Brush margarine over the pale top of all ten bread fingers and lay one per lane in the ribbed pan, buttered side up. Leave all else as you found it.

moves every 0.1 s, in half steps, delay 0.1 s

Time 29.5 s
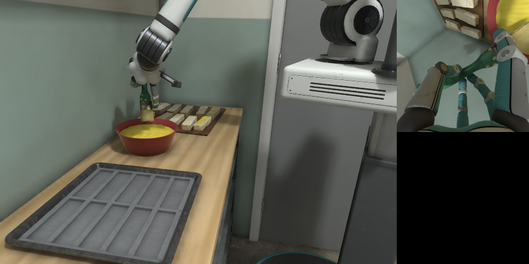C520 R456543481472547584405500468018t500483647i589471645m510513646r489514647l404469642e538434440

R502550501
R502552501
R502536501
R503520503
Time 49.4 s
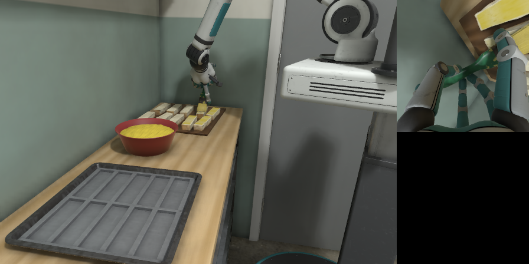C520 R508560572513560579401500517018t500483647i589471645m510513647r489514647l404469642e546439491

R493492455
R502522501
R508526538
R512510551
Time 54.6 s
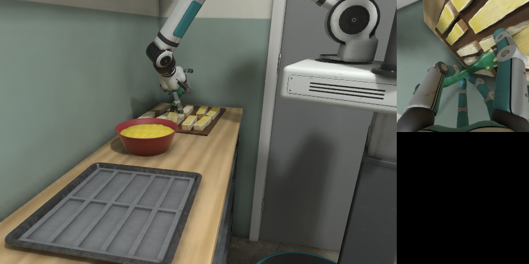C520 R483564543521564574404500527018t500483647i589471645m510513647r489514647l404469642e532445475

R488466449
R488490456
R503524500
R513526537
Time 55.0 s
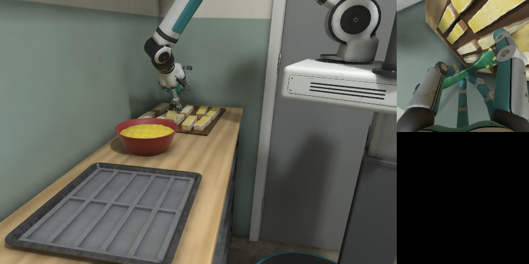C520 R481564538521564574404500527018t500483647i589471645m510513647r489514647l404469642e531445472

R518508554
R521498565
R525498576
R527498583
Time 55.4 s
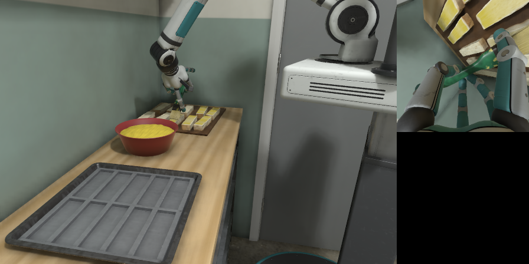C520 R484564550521564574404500527018t500483647i589471645m510513646r489514647l404469642e533446479

R527498580
R521498565
R514494543
R503476505
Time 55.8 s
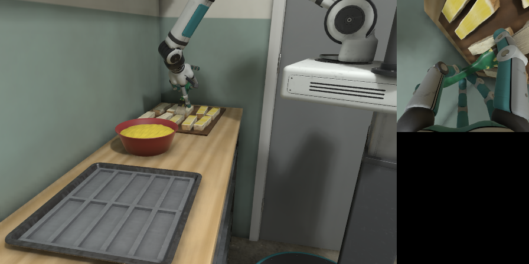C520 R488564564521565573404500527018t500483647i589471645m510513646r489514647l404469642e535447486

R492458470502498501500
R480458439506492499500
R473466423508484499500
R467472412508480499500
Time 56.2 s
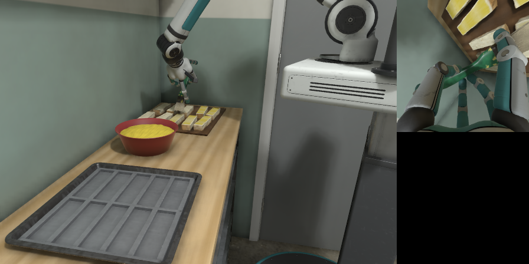C520 R484556553516562577402500520018t500483647i589471645m510513647r489514647l404469642e537441479

R463470407510478501500
R462468405510478501500
R463468404511478499500
R465470405511476499500
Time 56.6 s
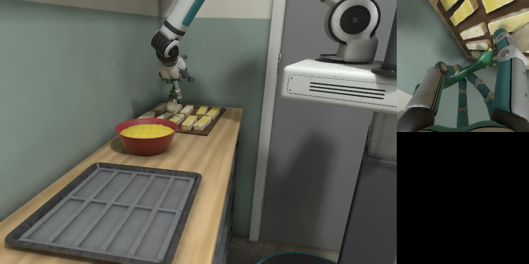C520 R475549533502556583400499504018t500483647i589471645m510513647r489514647l404469642e537436466

R462470405510476501500
R465472405508478499500
R466474404508478499500
R466480401507480501500
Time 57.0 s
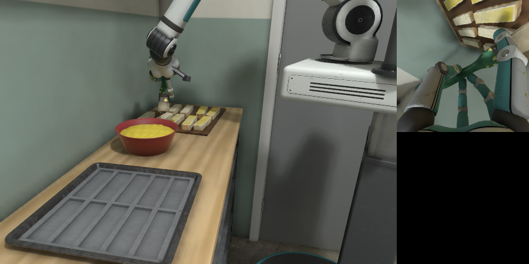C520 R466543511488549586401500486018t500483647i589471645m510513647r489514647l404469642e538433454

R466488401504480501500
R468496401503482500500
R473500404503484500500
R479502420500486500500
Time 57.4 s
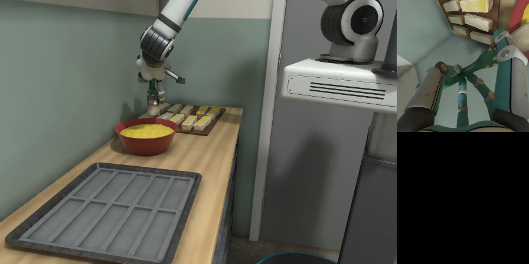C520 R458543487475547585404500471018t500483647i589471645m510513647r489514647l404469642e538434444

R485500440499490502500
R493498468499494502500
Rr500476487
hold
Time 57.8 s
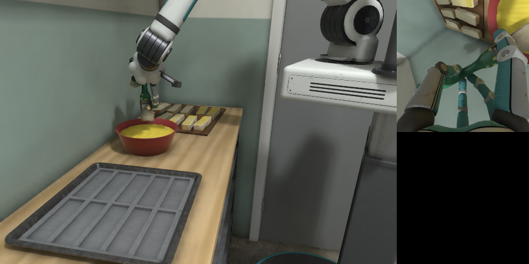C520 R456543481472547584405500468018t500483647i589471645m510513647r489514647l404469642e538434440

hold
R504526498
R504552495503500500500
R501552498
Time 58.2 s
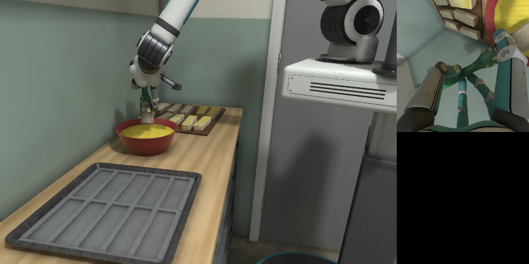C520 R456550481472546584405501468018t500483647i589471645m510513647r489514647l404469642e535438439

R502536501
R505518504
R503508505
R500502513
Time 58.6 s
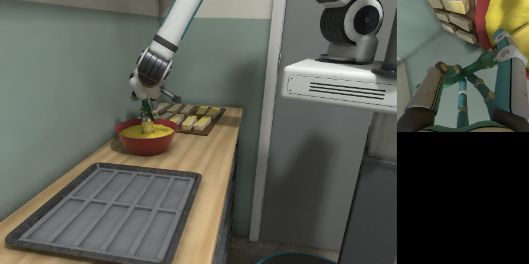C520 R456554482472546584405500468018t500483647i589471645m510513646r489514647l404469642e532441439

R495500522
R493496530t499530479m502479490
R493492533
R494476526
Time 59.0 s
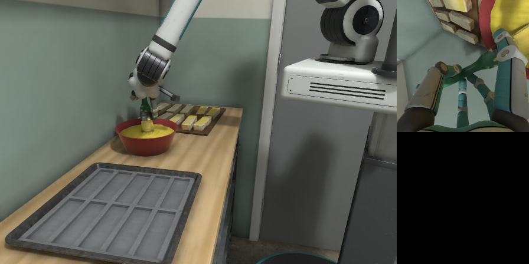C520 R454553488472546584405501468018t500483647i589471645m510513646r489514647l404469642e531441442

R499458520
R511444517502502501500
R525442521500506500500
R550458531499510502500
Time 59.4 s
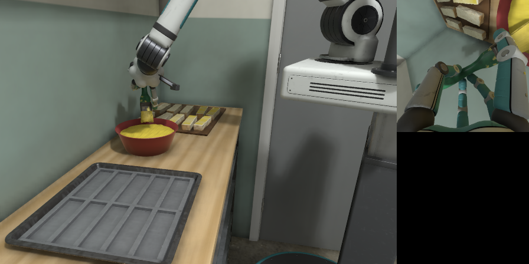C520 R457542492474546585404500471018t500483647i589471645m510513647r489514647l404469642e536435445

R572480542497516500500
R579492545493524499500
R574496546490528499500
R558498540487530500500
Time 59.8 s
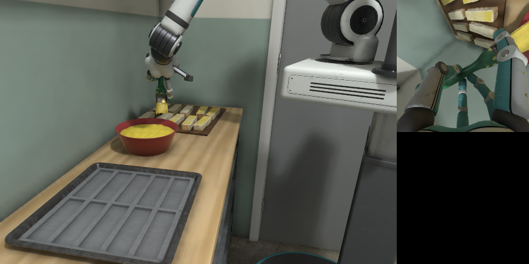C520 R472541501486550585401499485018t500483647i589471645m510513647r489514647l404469642e543429449

R543498533484530500500
R531498528483530499500
R525498526483528499500
R519498521486522498500
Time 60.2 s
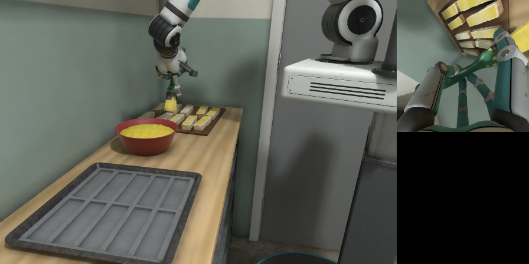C520 R479541507505560579400499507018t500483647i589471645m510513647r489514647l404469642e544427454

R516498516490516499500
R511498509494510501500
hold
hold
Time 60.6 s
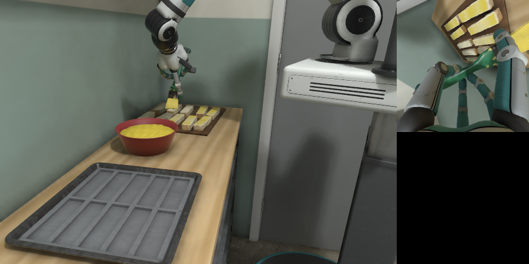C520 R481541509511564576401500515018t500483647i589471645m510513647r489514647l404469642e544427456

hold
R517510530500502500500
R534522559500504500500
R544530581500506500500
R546532588500506500500
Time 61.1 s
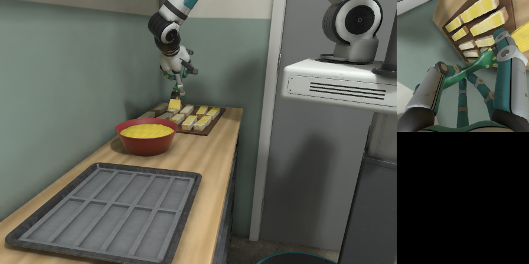C520 R486546520514564575402500518018t500483647i589471645m510513647r489514647l404469642e544428461

R549536591500506500500
R547540584500506500500
R535550561
R520558538502502501500
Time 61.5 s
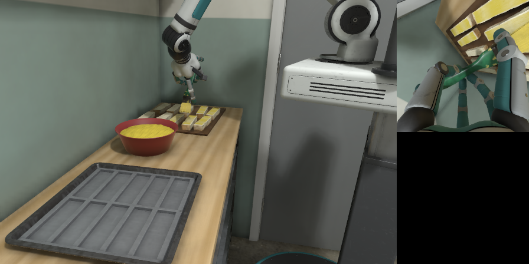C520 R495556537517564575402501522018t500483647i589471645m510513647r489514647l404469642e542433471

R512550526
R509536523
R510516532
R512504542
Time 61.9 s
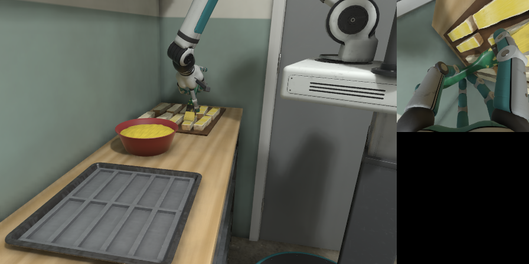C520 R497564542517564575402500522018t500483647i589471645m510513646r489514647l404469642e538438476

R514498548
R512496542
R505482512
R493470484
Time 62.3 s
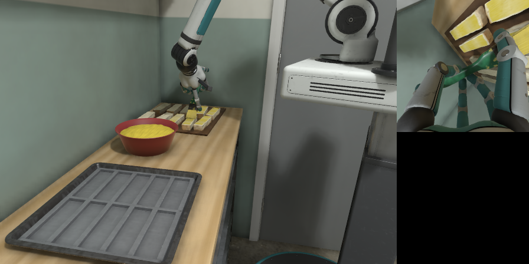C520 R499564551517564575402500522018t500483647i589471645m510513646r489514647l404469642e540438480

R468474473500502500500
R442486475500506500500
R430500481500506500500
R433510486500506500500
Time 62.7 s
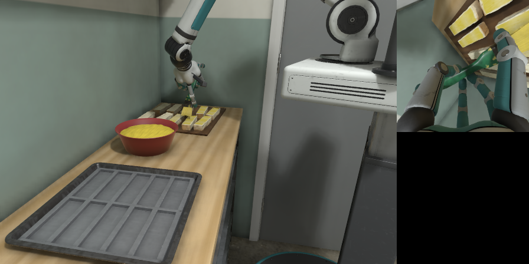C520 R490559546519564574403500525018t500483647i589471645m510513647r489514647l404469642e536440476

R463518500
R494522516
R513516529
R516504537
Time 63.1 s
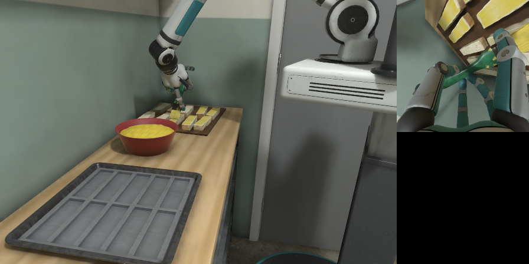C520 R483564547521564574404500527018t500483647i589471645m510513646r489514647l404469642e532446478

R515500544
R516500550
R516498550
R517498548
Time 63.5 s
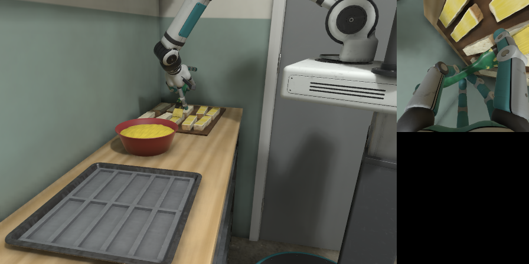C520 R486564556521564574404500527018t500483647i589471645m510513646r489514647l404469642e534446483

R517498545
R513496537
R505482509
R499470489
